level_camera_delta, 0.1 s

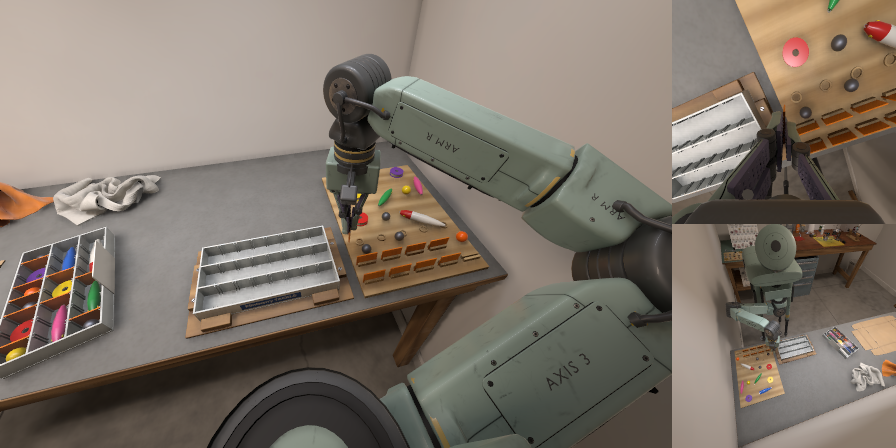R 29 361 355, 0 100 0, 99 0 -14, 2. Base. Head -14 46. Camera 1261, 0 72 69, 100 0 0

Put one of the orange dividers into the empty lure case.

R447500505503472500498 B500500500 E500500
